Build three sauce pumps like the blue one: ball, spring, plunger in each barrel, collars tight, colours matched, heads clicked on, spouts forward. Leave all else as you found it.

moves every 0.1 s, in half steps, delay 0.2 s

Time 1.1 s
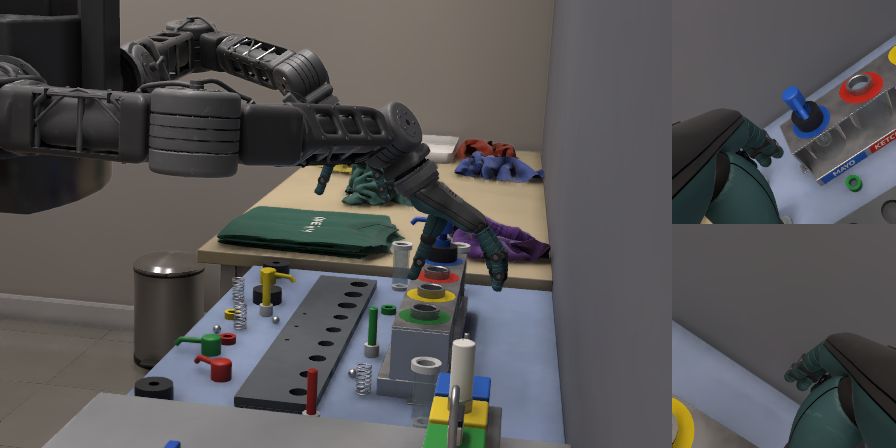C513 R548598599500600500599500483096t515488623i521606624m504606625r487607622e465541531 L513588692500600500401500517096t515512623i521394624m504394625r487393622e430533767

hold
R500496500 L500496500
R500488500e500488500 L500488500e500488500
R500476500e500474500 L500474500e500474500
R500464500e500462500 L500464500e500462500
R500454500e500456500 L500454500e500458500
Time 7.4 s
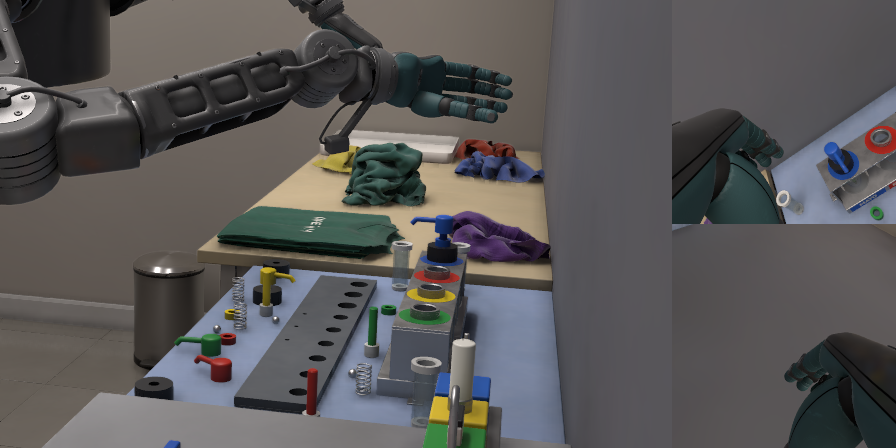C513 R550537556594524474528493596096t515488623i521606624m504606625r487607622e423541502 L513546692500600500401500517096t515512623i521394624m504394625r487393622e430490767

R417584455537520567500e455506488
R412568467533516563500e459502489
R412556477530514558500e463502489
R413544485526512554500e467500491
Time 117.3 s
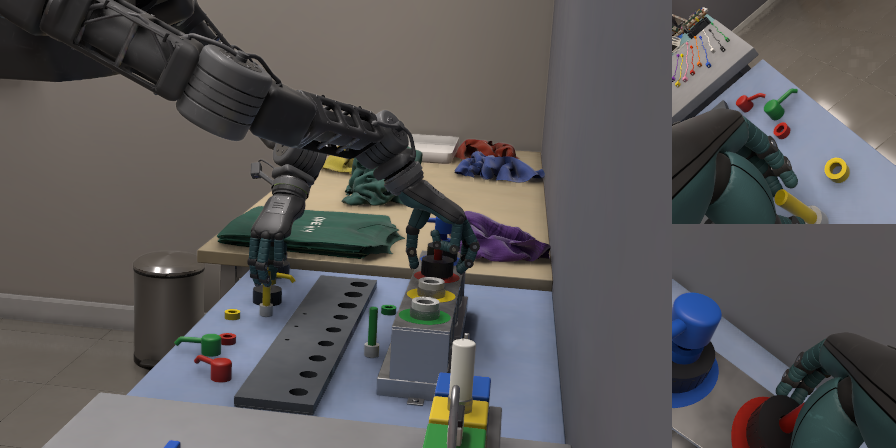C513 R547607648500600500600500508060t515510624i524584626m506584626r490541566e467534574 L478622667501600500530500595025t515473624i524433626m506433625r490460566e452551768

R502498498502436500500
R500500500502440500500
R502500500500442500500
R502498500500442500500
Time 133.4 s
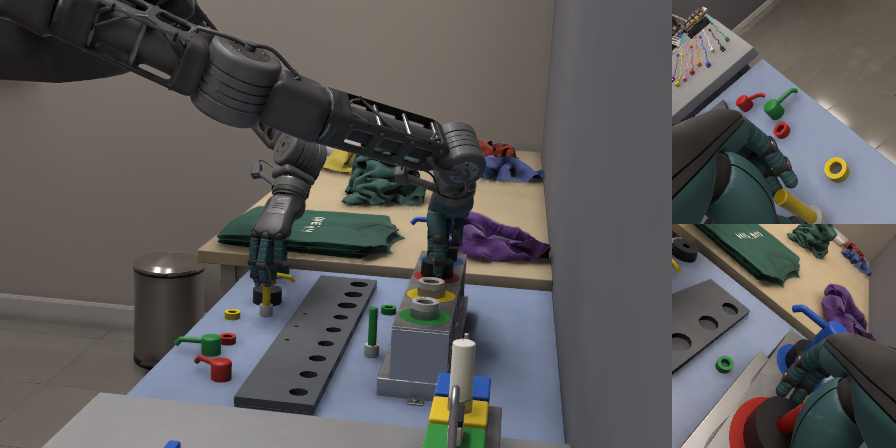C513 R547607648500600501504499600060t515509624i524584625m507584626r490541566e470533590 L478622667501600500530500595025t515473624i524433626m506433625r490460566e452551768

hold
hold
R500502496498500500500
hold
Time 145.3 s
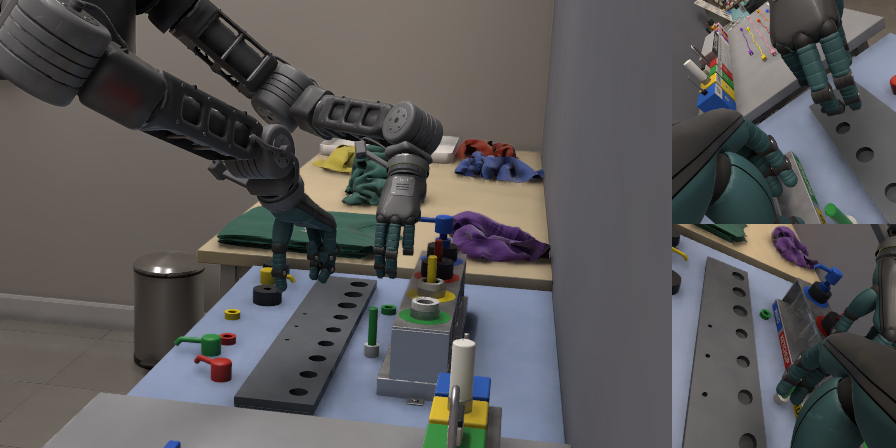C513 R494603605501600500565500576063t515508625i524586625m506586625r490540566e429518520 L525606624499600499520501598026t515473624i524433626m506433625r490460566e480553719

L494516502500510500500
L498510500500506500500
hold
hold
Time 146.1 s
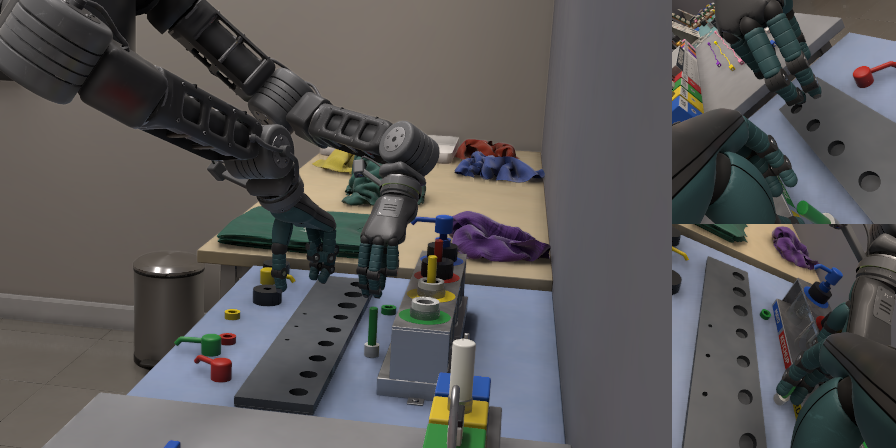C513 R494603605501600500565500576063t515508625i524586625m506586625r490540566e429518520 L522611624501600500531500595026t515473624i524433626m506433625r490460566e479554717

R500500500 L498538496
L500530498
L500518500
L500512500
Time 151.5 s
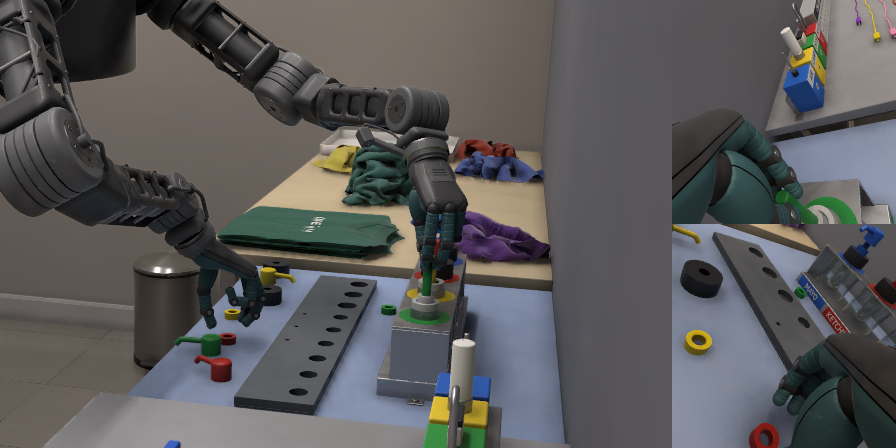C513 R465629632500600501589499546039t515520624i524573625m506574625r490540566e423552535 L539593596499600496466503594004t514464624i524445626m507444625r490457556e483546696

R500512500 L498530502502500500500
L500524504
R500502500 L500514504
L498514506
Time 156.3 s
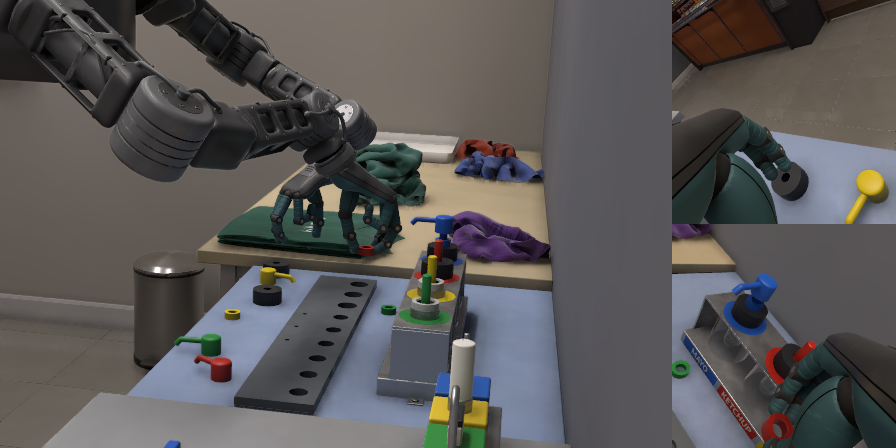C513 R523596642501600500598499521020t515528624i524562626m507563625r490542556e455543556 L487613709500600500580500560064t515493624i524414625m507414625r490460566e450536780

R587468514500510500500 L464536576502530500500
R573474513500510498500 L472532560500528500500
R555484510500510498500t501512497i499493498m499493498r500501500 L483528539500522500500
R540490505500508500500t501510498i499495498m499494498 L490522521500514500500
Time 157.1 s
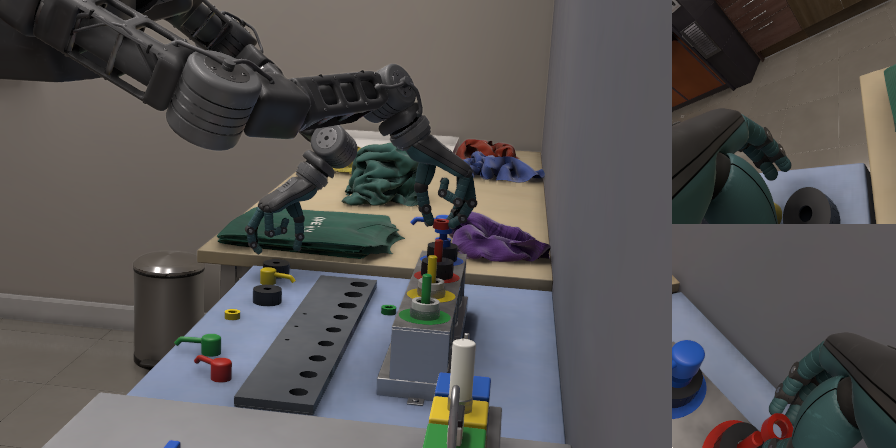C513 R548588646500600500600500509020t515528624i524562625m506563625r490543556e465537572 L478624729500600500594500534064t515493624i524414625m507414625r490460566e445532784

hold
L500500500
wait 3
R502500498
hold
hold
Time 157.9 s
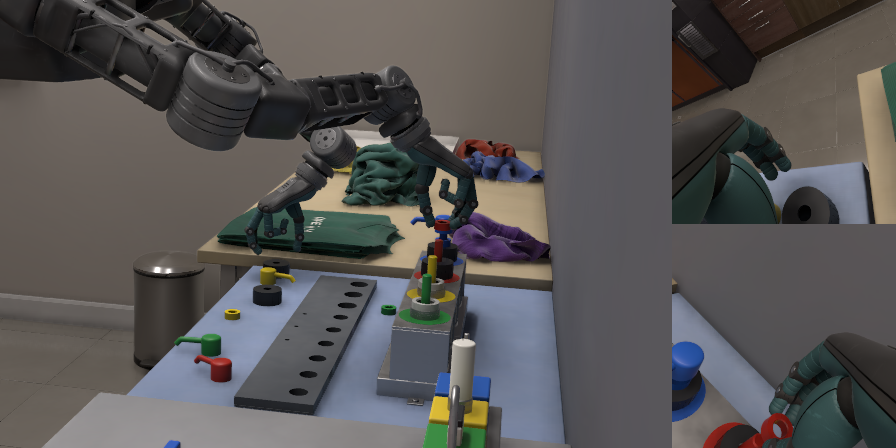C513 R548589646501600500600499508020t515528624i524562625m506563625r490543556e465537572 L478624729501600500594499534064t515493624i524414625m507414625r490460566e445532784

hold
R498514504e502498502
R496526506498500500500
R496526506
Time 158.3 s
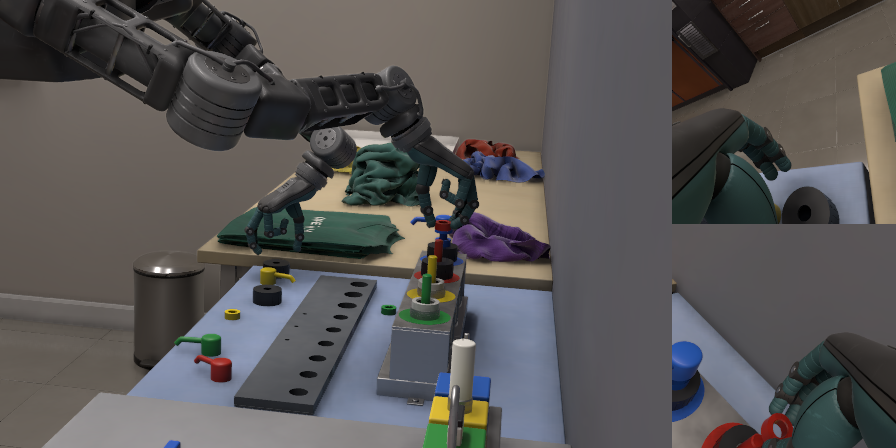C513 R548589646501600500600499508020t515528624i524562625m506563625r490543556e465537572 L478624729501600500594499534064t515493624i524414625m507414625r490460566e445532784

R496518504t500511497
R498510502
R500506502
R500504502
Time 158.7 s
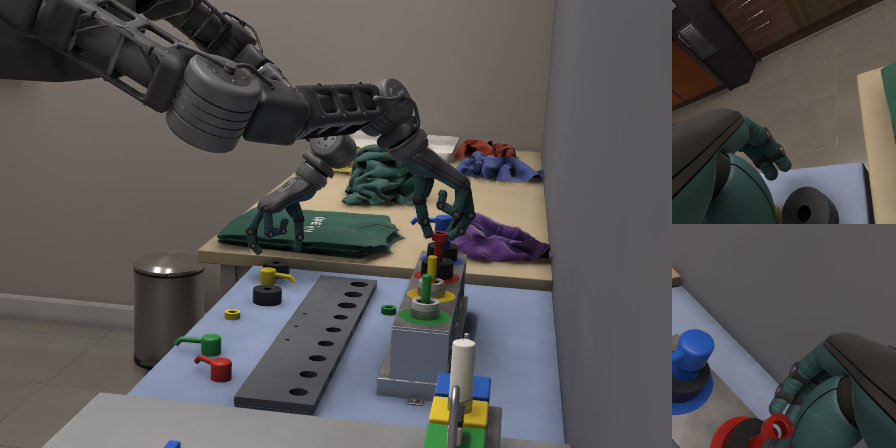C513 R547594647501600499600499508020t515528624i524562625m506563625r490543556e465538573 L478624729501600500594499534064t515493624i524414625m507414625r490460566e445532784

hold
hold
hold
R500512500 L500514500502500502500
R500524500 L498528500
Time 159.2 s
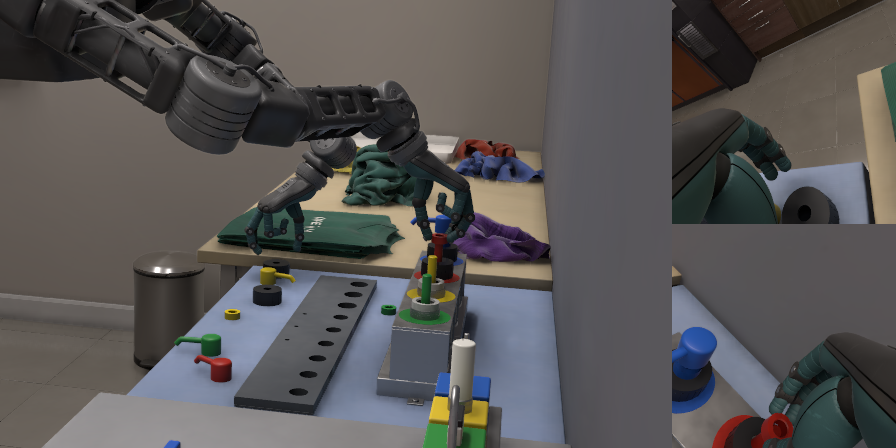C513 R547594647501600499600499508020t515528624i524562625m506563625r490543556e465539574 L478624729501600500594499534064t515493624i524414625m507414625r490460566e445532784

R500532500 L498538498
R500530500 L498538500
R500524500 L500530500
R500516500 L500520500
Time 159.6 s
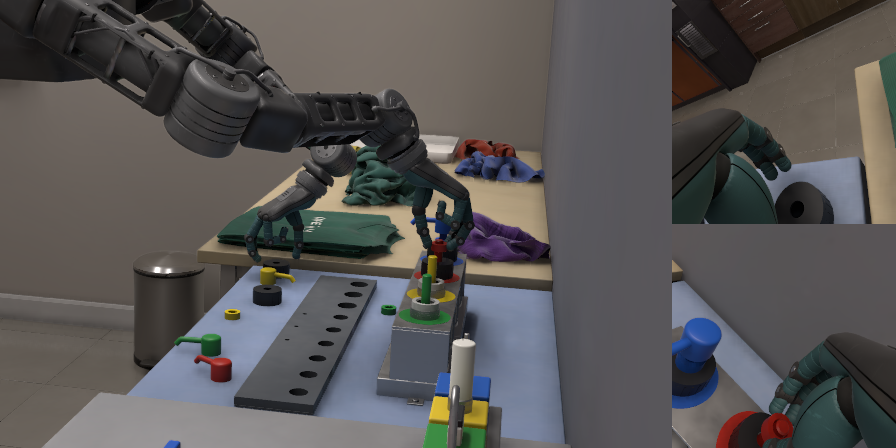C513 R547599647501600499600499508020t515528624i524562625m506563625r490543556e464541575 L478630729500600501594500534064t515493624i524414625m507414625r490460566e446537782

L500512500
L500506500
hold
hold
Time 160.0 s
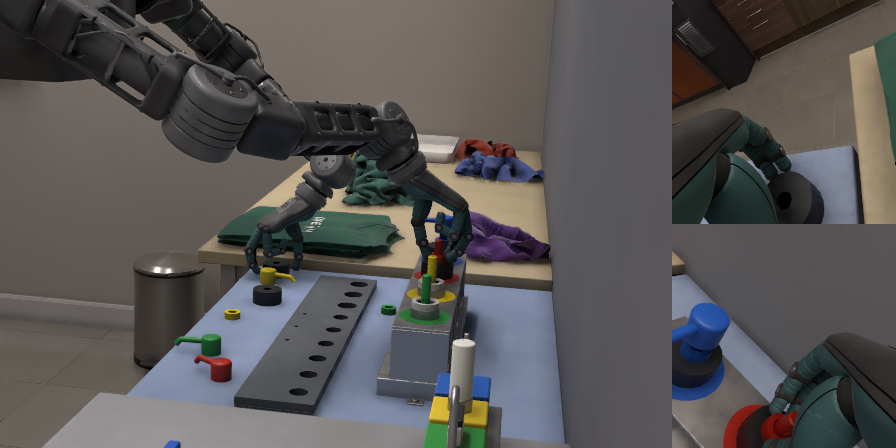C513 R547602648501600500600499508020t515528624i524562625m506563625r490543556e464542576 L478634728500600501594500534064t515493624i524414625m507414625r490460566e446538781

Rt499508498i500497499m500496498 Lt500495500i500505500m500505500
Rt500503500i500499500m500499500
Rt500499500i500501500m500501500 Li500505500m500505500
R500498500t500497500i500503500m500503500 Lt500496500i500505500m500505500
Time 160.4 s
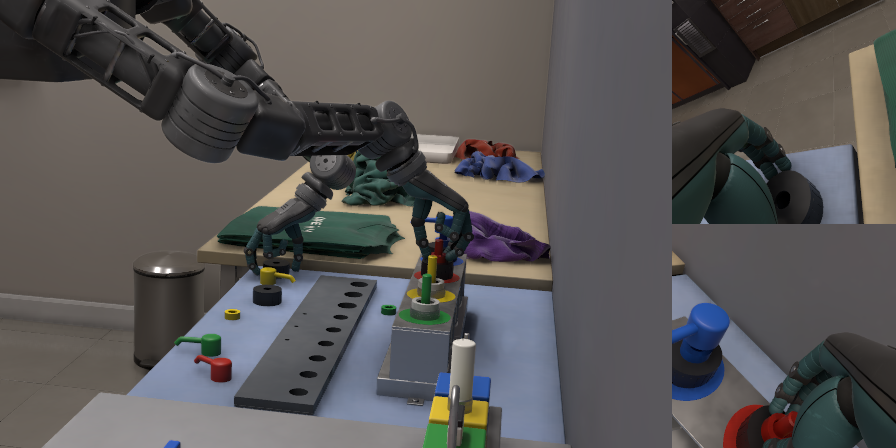C513 R547602648501600500600499508020t515528624i524562625m506563625r490543556e464542576 L478634728500600501594500534062t515492625i524415625m507415625r490460566e446538781

R500488500t500495500i500505500m500505500 Lt500496500i500505500m500505500
R500472500t500491500i500510500m500510500r500498504 Lt500496500i500505500m500505500
R498450500t500495500r500497506 Lt500496500i500505500m500505500
R486438503r500498508e509476481 Lt500501500i501500500m500505500
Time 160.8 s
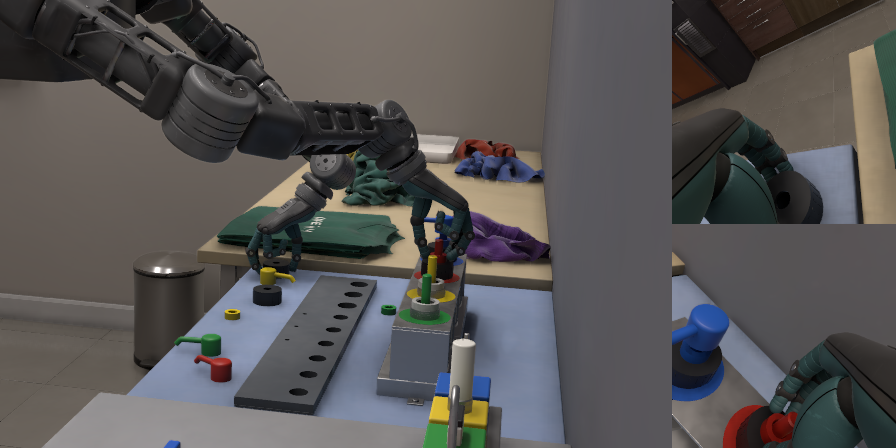C513 R547601648501600500600499508027t515525625i524566625m506566626r490543556e464541576 L478634728500600501594500534049t515486625i524422625m507422625r490460566e446538781

R451454509m500501500 L500494500t500495500i500502500m500501500
R415478514r500500504 L500484500498498500500t501487498i499505499m499503499r500500497
R392502518 L498472500498492500500t501479496i499509498m499507497
R392512520e476524474 L500464496500484500500t501479496i499510498m500509497r500500497e499470516
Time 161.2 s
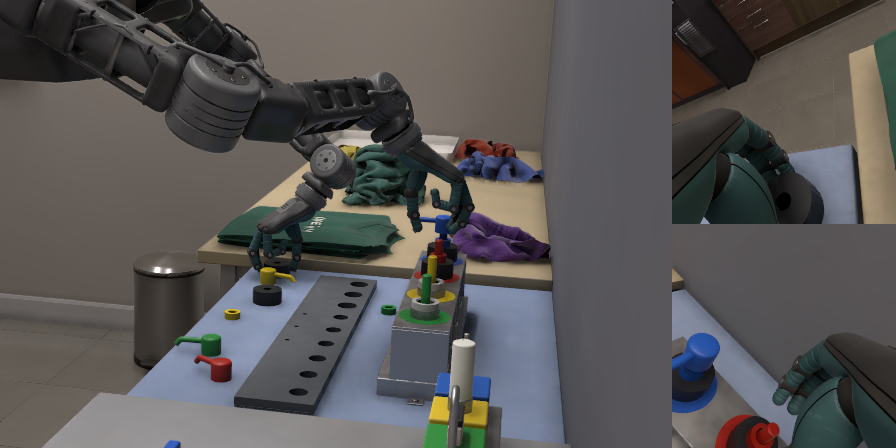C513 R541590649501600499600499508040t515519625i524574625m506574626r490540564e463539569 L478633728500600500594500534046t515486625i524424626m507425625r490460566e446537781

R394522520e477524480 L509454489500476500500t501479496i499512498m500511497r500500497
R396526519e475526484 L516448479500470500500t501480496r500500497
R396530519e475530490 L518448471500466502500r500500497
R396532519e474532494 L523450464500464502500r500500497
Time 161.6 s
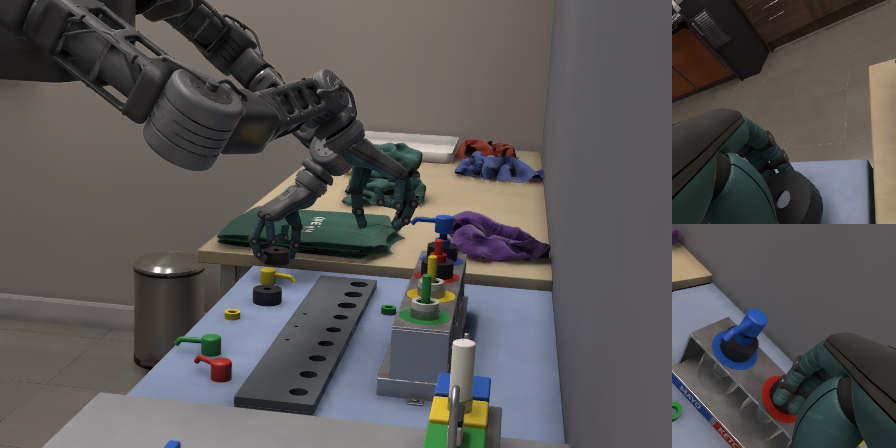C513 R518593653501600500600499508040t515519625i524574625m506574626r490540566e458545564 L479625727501600500589500546044t515484624i524425625m506425625r490460562e445531785

R399536517e472534498 L529454458500462500500
R401538517e472534502 L529458456500462500500m500510498r500499498
R402544519500498502500e470534506 L529462454500462500500
R402548519e469536508 L532464450498464500500
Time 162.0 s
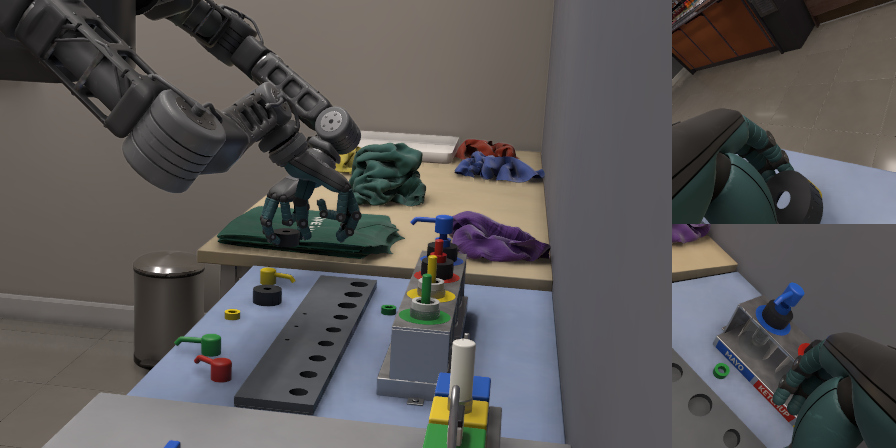C513 R498599656501600500600499508040t515519625i524574625m506574626r490540566e454550564 L483616720500600500575500566044t515484624i524425625m506426625r490460558e445528786

R405552517e467536510 L534466448498464500500r500499499
R411556516e467536512 L534470448500462500500
R427558513e469530512 L534472448500462500500
R445556510e473526510 L536472446500462498500r499499499
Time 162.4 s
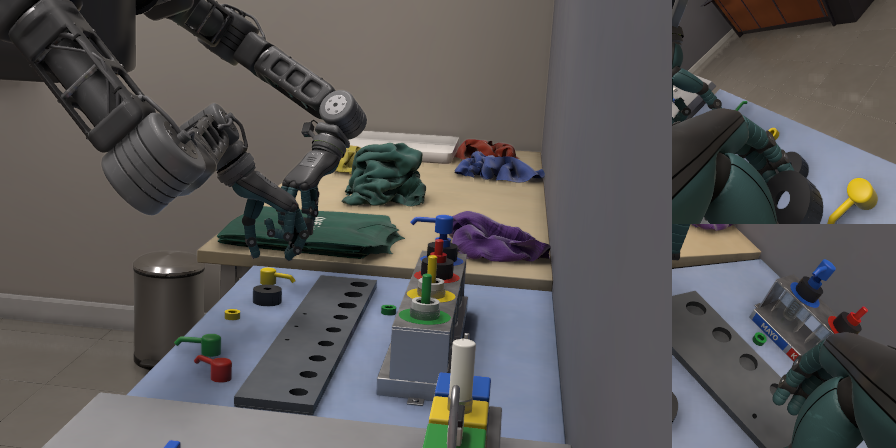C513 R478609660501600500600499509040t515519625i524574625m506574626r490540566e447558565 L490608709500600500555500584044t515484624i524425625m507425625r490458557e447528785

R466548506502500500500e481518507 L536474444500462498500
R480538503 L536476444500462500500
R492526499 L536476442498462500500
R498514500 L536476444498462500500
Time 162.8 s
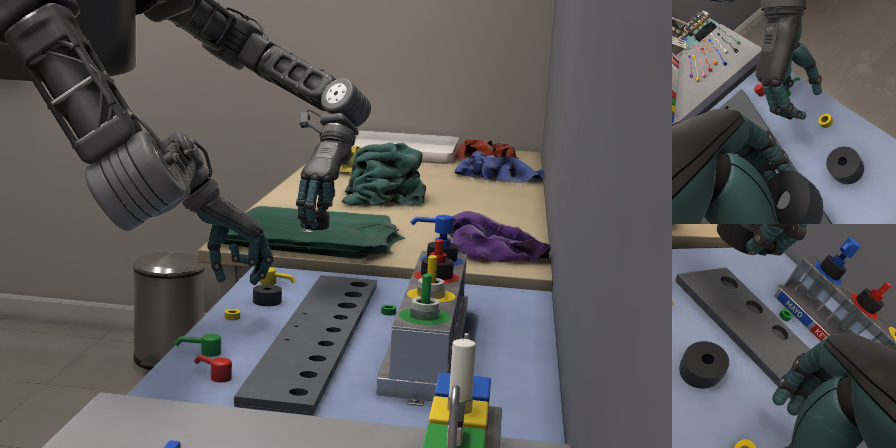C513 R465620662501600500600499508040t515519625i524574625m506574626r490540566e441563568 L498602698500600501529499596044t515484624i524425625m507425625r489457556e449531783

R500506500 L536478444500462500500
L536480442500462500500
R500500500 L538480441500462500500
L536480442500462500500
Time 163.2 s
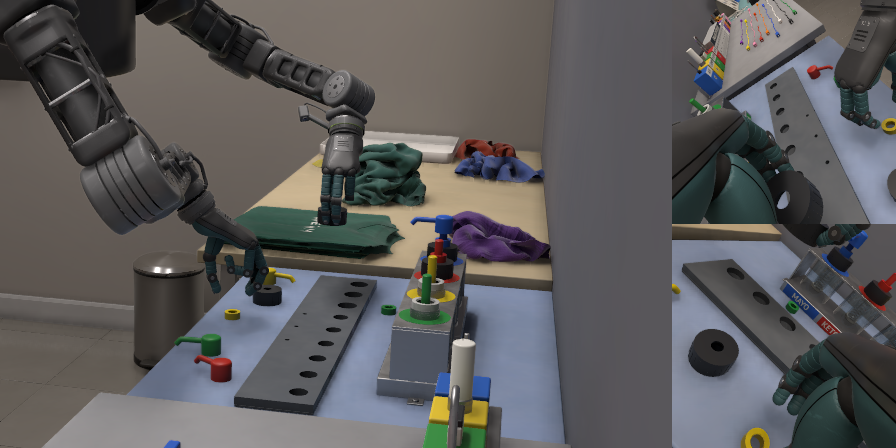C513 R464624662501600501600499509040t515519625i524574625m506574626r490540566e440564568 L505597686500600500501500600044t515484624i524425625m507425625r489457556e453536779

L538482445500462498500
L536484444500462498500
L536484442500462500500
L536484442500462500500
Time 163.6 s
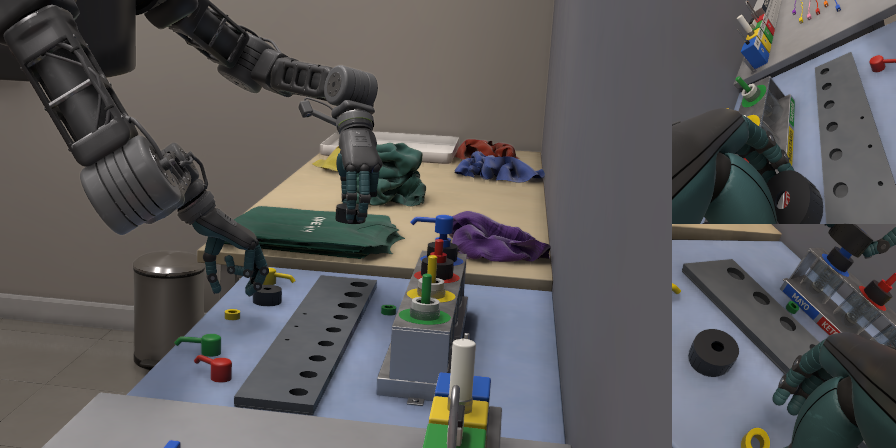C513 R464624662500600501600499509040t515519625i524574625m506574626r490540566e440565568 L515593672500600500470500595044t515484624i524425625m507425625r489457556e460543769

L536484442500462500500
L536486444500462500500
L536486444500462498500
L536488444500462498500
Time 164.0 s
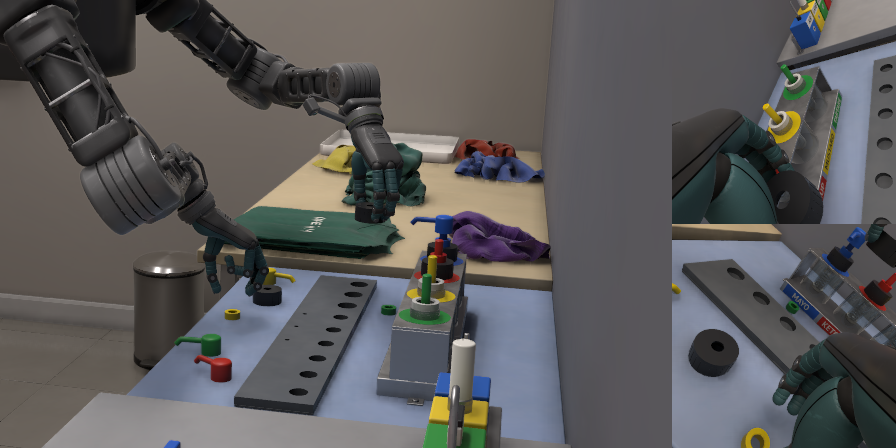C513 R464624662500600501600499509040t515519625i524574625m506574626r490540566e440565568 L521590662500600501447499585044t515484624i524425625m507425625r489457556e465549760

L536488444498462500500
L536490446500462500500
L534490448500462500500
L532490446500464498500
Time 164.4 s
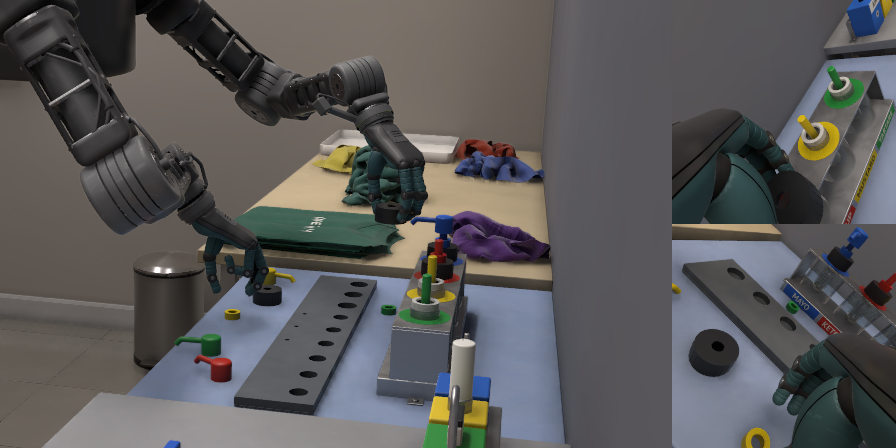C513 R464624662500600501600499509040t515519625i524574625m506574626r490540566e440565568 L529587650500600500426500567044t515484624i524425625m507425625r489457556e470554746

L532494448500464498500
L532494450500462498500
L529494454500462500500
L529494456500462500500
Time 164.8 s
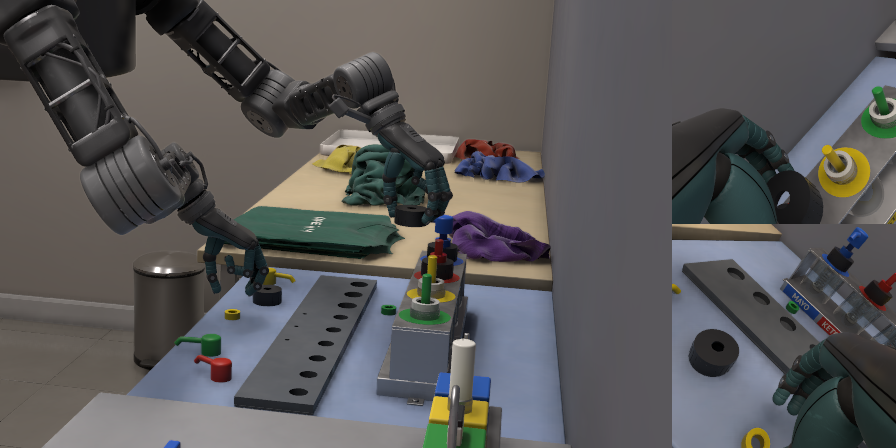C513 R464624662500600501600499509040t515519625i524574625m506574626r490540566e440565568 L536585638500600500410500544044t515484624i524425625m507425625r489457556e475557730

L527496460500462500500e515486431
L525498462500464498500
L518502471500468498500
L512504479500472500500
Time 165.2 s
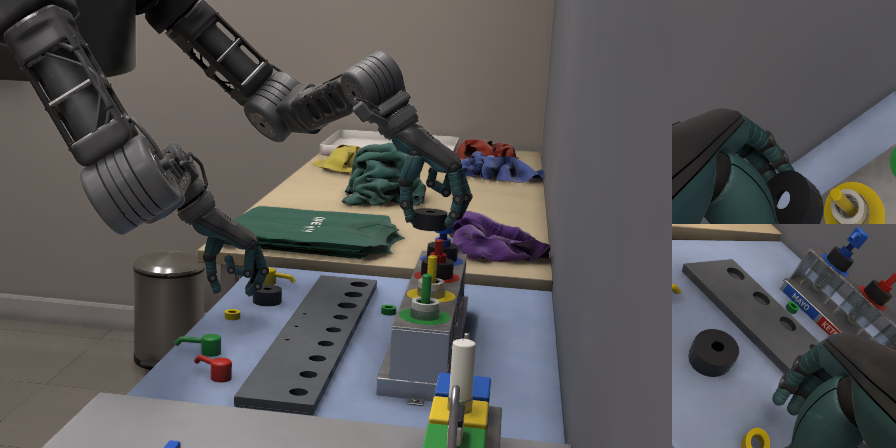C513 R464624662500600501600499509040t515519625i524574625m506574626r490540566e440564568 L543584628500600500401500514044t515484624i524425625m507425625r489457556e479554710

L507502488500480500500
L504502494500486500500
L502502498500490500500
hold
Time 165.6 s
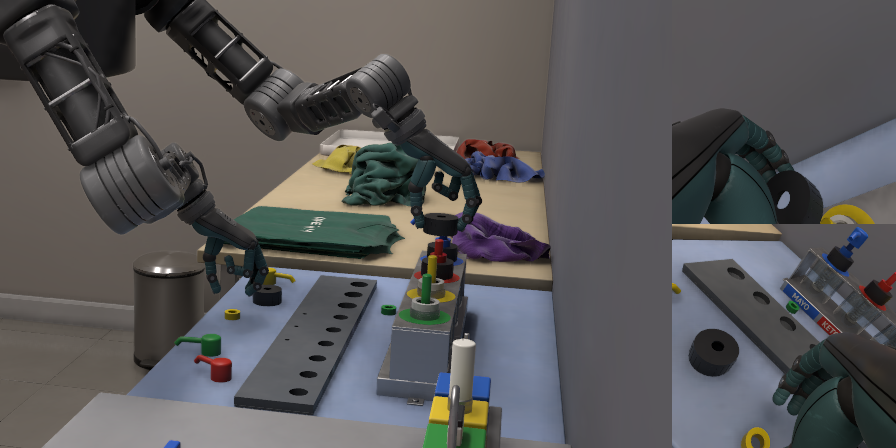C513 R464624662500600501600499509040t515519625i524574625m506574626r490540566e440564568 L545584624500600500400500496044t515484624i524425625m507425625r489457556e479553703

L500500498500498498500
hold
L500500500
hold
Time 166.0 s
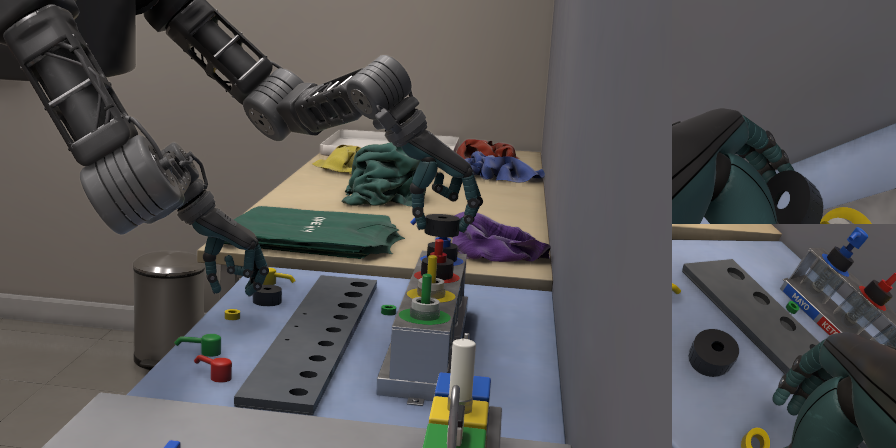C513 R464624662500600501600499509040t515519625i524574625m506574626r490540566e440564568 L546585624501600500400501491044t515484624i524425625m507425625r489457556e479553702

L500502500
L494512496
L487526491502500502500
L485536491
L488540493
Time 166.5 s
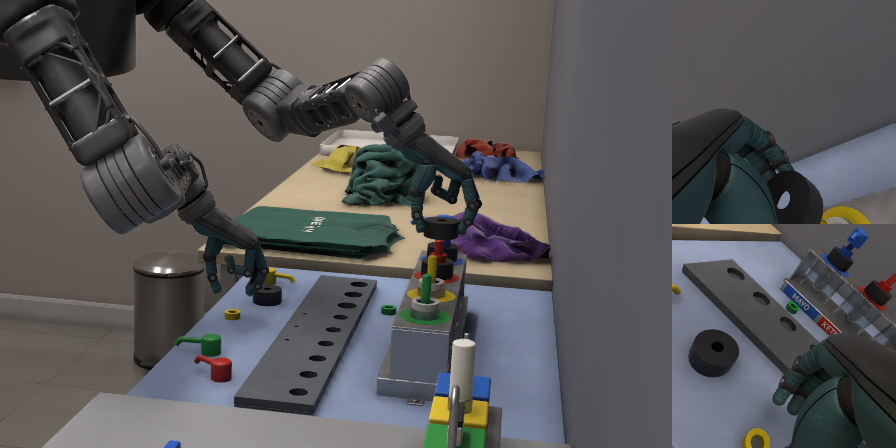C513 R464624662500600501600499509040t515519625i524574625m506574626r490540566e440564568 L545587623500600500400500491044t515484624i524425625m507425625r489457556e478554702

L494538496
L498532498
L500524500t502479496m499511496
L500516500
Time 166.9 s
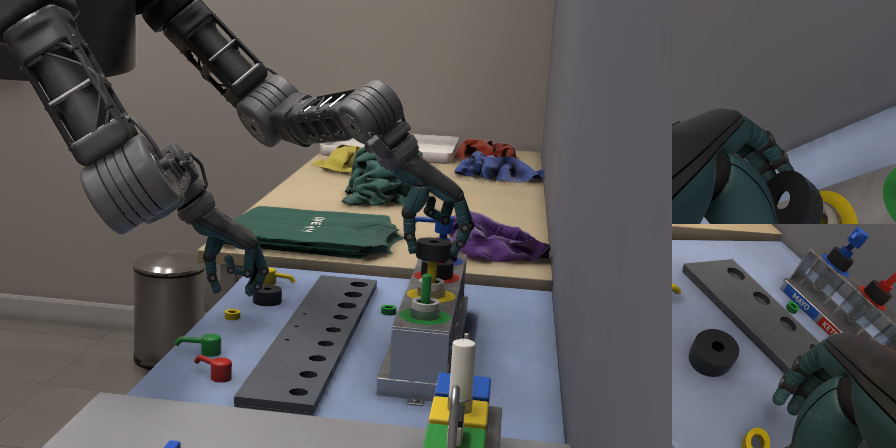C513 R464624662500600501600499509040t515519625i524574625m506574626r490540566e440564568 L543595622500600501400500491044t515484624i524425625m507425625r489457556e475556700

L500510500
L500506500
L500504500
hold
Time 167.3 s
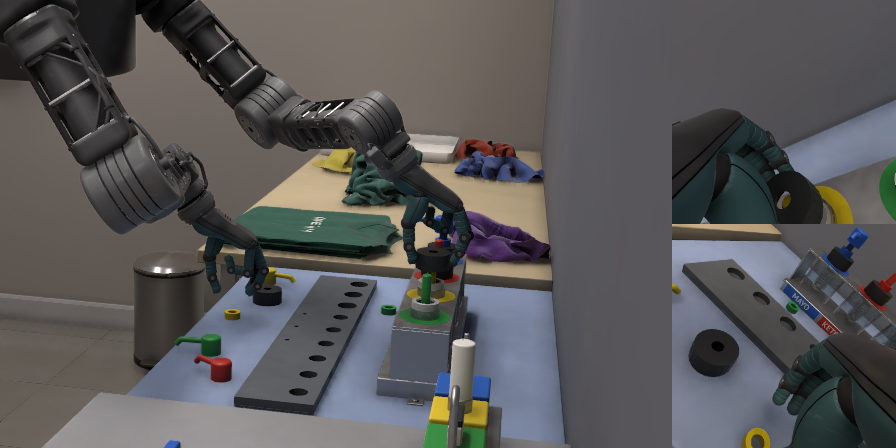C513 R464624662500600501600499509040t515519625i524574625m506574626r490540566e440564568 L543598622500600501400500491043t515484624i524425625m506426625r489457556e475557700

hold
hold
R500516500 L500512500
R500530500 L500524500
R498538500 L498528500
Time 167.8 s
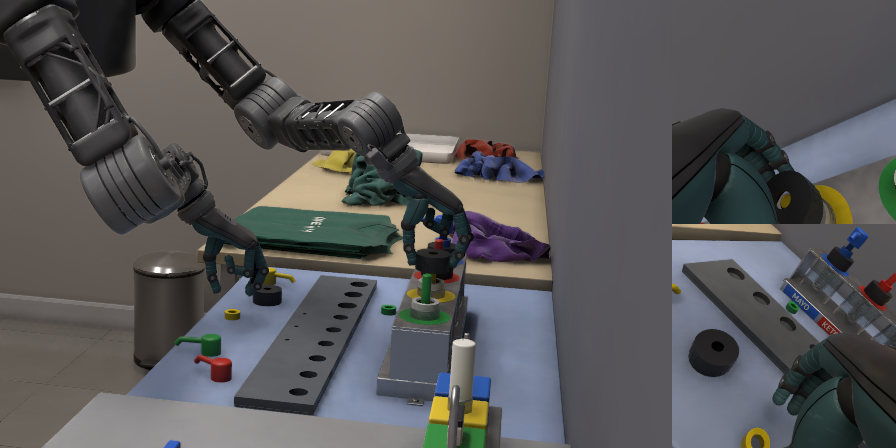C513 R464624662500600501600499509040t515519625i524574625m506574626r490540566e440564568 L543598622500600501400500491043t515484624i524425625m506426625r489457556e475557700

R498538500 L498526500
R500530500 L500522500
R502520500e502502506 L502516500t500479496m500510497
R502510500 L500510500
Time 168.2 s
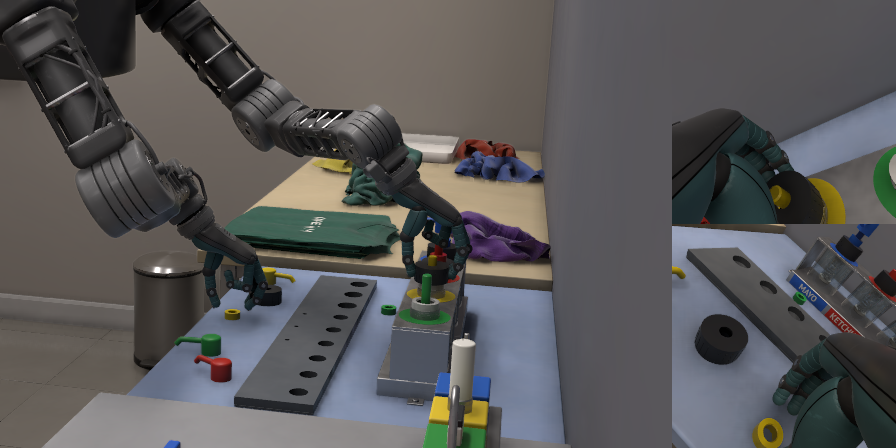C513 R464632662500600501600500509040t515519625i524574625m506574626r490540566e438566569 L543603622500600501400500491043t515484624i524425625m506426625r489457556e473558700

R502506498
hold
R498502500
hold
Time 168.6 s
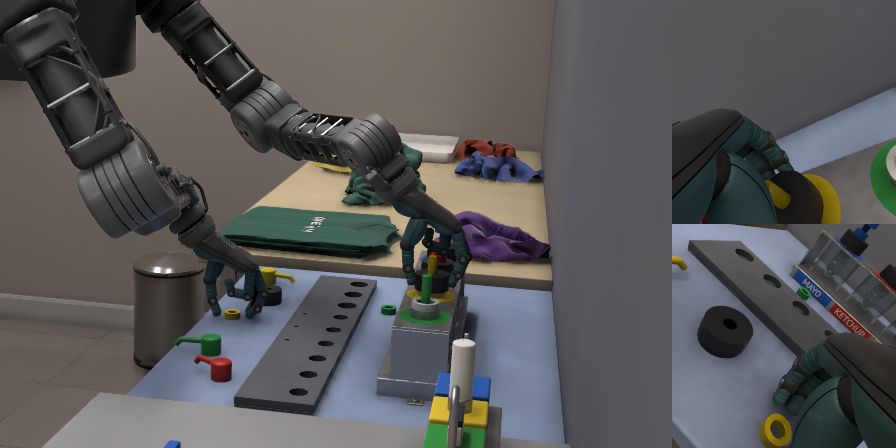C513 R464635662500600501600499509040t515519625i524574625m506574626r490540566e438566569 L543606622500600501400500491043t515484624i524425625m506426625r489457556e473559699

hold
L500500502500516500500e507496521
L500500502500536500500
L500500502500564500500
L498502500500590502500
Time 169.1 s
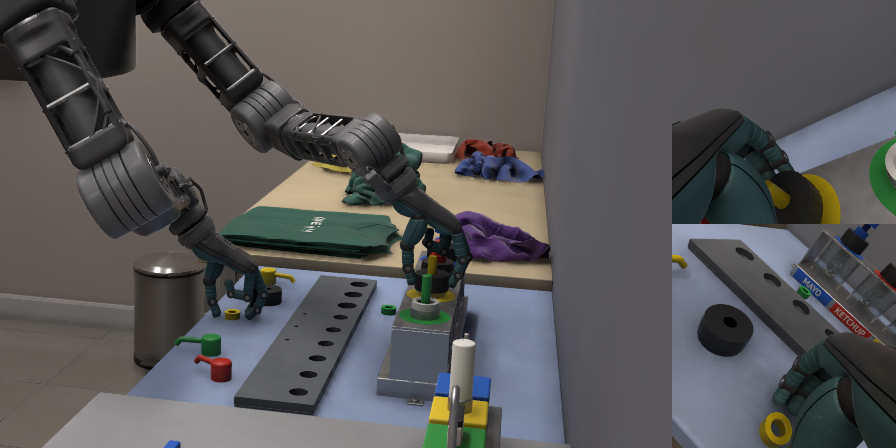C513 R464635662500600501600499509040t515519625i524574625m506574626r490540566e438566570 L543606622500600501400500499043t515484624i524425625m506426625r489457556e474558703

L498502502500602502500
L498500502498598500500e530470554
L500500502498576500500
L500500502500552500500
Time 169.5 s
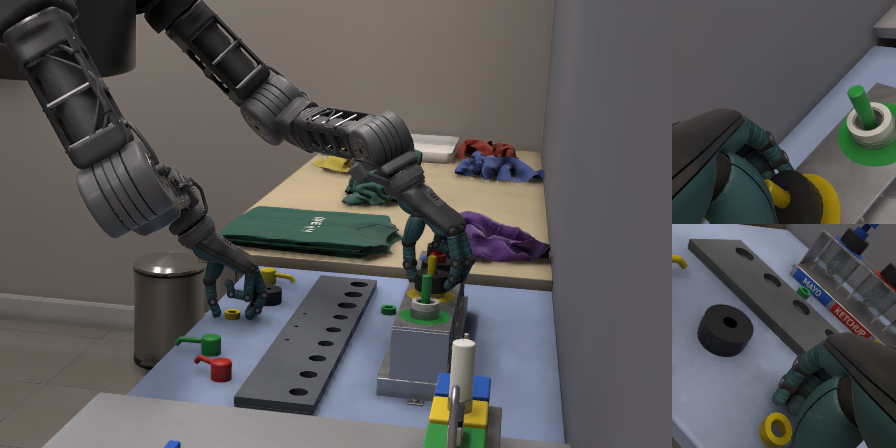C513 R464635662501600501600499509040t515519625i524574625m506574626r490540566e438566570 L543606621500600501414499552043t515484624i524425625m506426625r489457556e477556713

L500500502500528502500
hold
hold
L500500502500500500500
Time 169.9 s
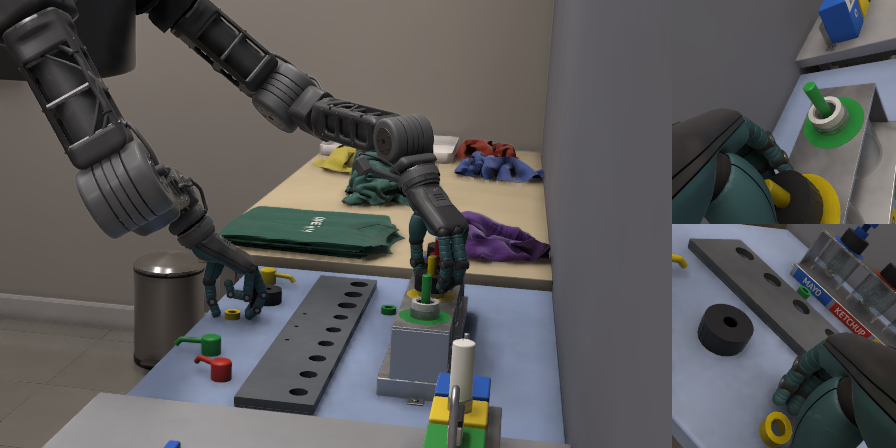C513 R464635662500600501600499509040t515519625i524574625m506574626r490540566e438566569 L543606621500600501443500582043t515484624i524425625m506426625r489457556e481552717

Lt500484498i499509499m500508498
L500498502t500494499i500503499m500503499
Lt500501500i500499500m500499500
L500498502t500503500i500497500m500497500
Lt500505500i500496500m500496500
L500498500500492500500t500510500i500489500m500488500r500502504
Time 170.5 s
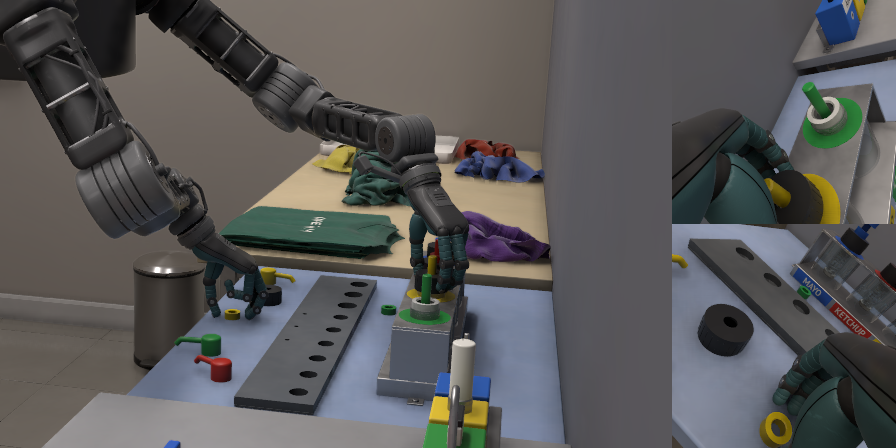C513 R464635662500600501600499509040t515519625i524574625m506574626r490540566e438566570 L543606621500600500443500582047t515485624i524423625m506424625r489457556e481552717

L500498498500484500500t500508500i500491500m500490500r501503506
L507498486500486500500t500504500m500494500r501502507
L518496477i500499500r500501506
L521494481r500500504
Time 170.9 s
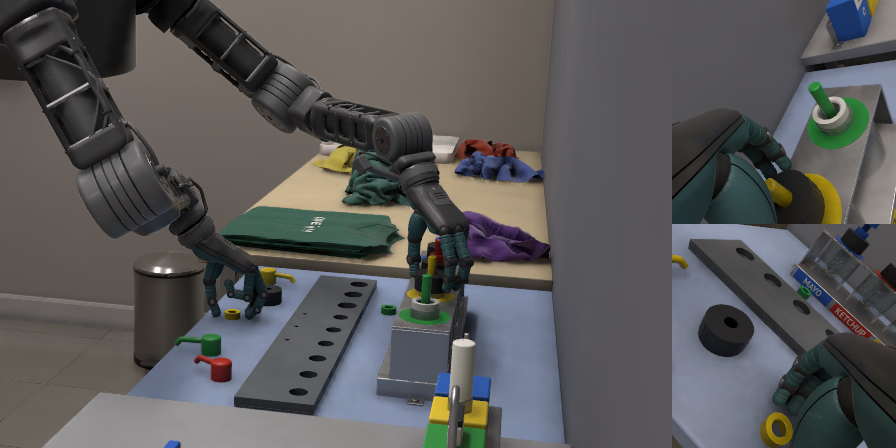C513 R464635662500600501600500509040t515519625i524574625m506574626r490540566e438566570 L543606621500600501437499578066t515494624i524413625m506413625r490460561e481552717

L518496497
L524498504t499494500
L534498502t498492500
L539496489t498490500
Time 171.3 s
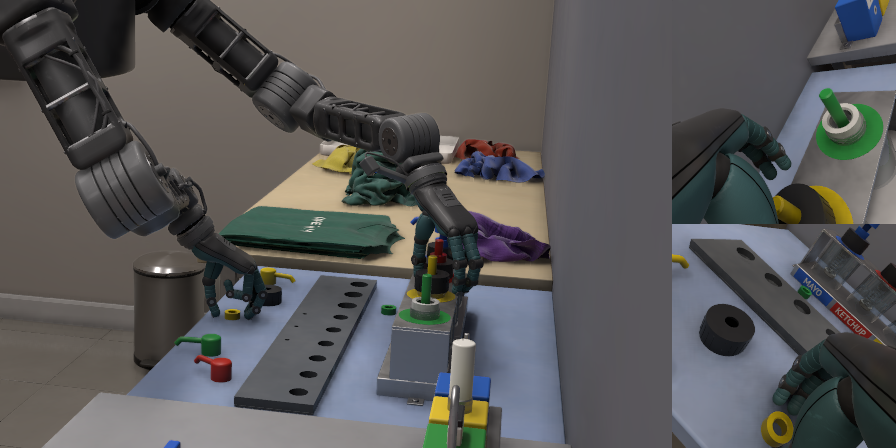C513 R463635662500600501600500509040t515519625i524574625m506574626r490540566e438566570 L548606619499600501436499577073t516500624i524412626m506412625r490460566e482551712

L538496473t500489501
L525498458t503490501
L508498450t506490501
L484500451t508493501
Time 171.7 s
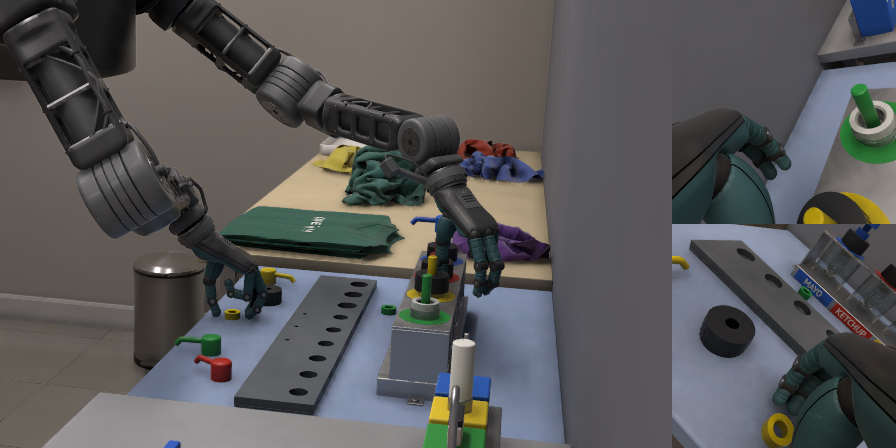C513 R464635663500600501600499509040t515519625i524574625m506574626r490540566e438566570 L555605617500600501436499577068t509496624i524412626m506412625r490460566e483548707

L465502461t509498500
L451504480t510504500
L450504502t508508500
L460506525t504511501
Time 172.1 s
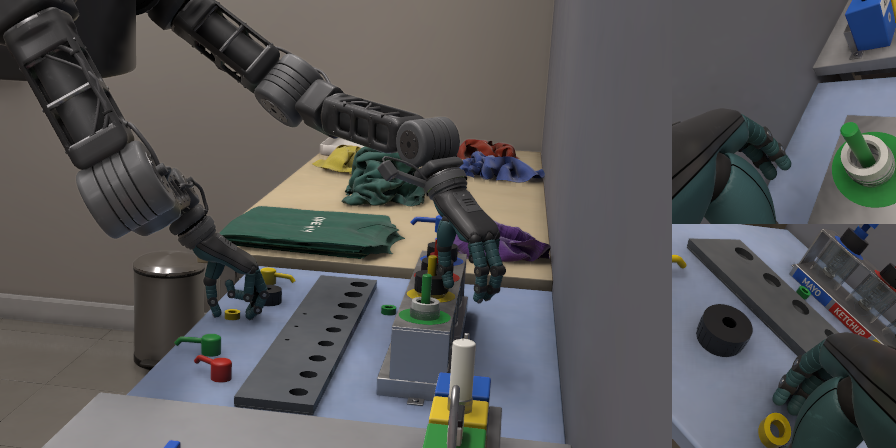C513 R464635662500600501600499509040t515519625i524574625m506574626r490540566e438566569 L552605608500600500436500577055t514482624i524412626m506412625r490460566e483547699

L473508542t500513500e496516554
L492508550t496513500
L512506551t493512500
L533504540t491508500
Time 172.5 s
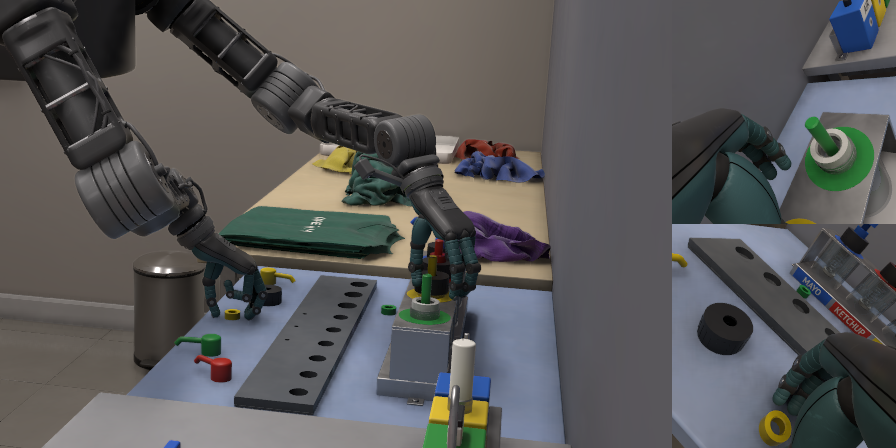C513 R464635662500600501600500509040t515519625i524574625m506574626r490540566e438566569 L544605613500600500436500577065t526492624i524412626m506412625r490460566e482551709

L546502525t490501500
L546500499t489495500
L540500477t491492500
L525500460t496491500
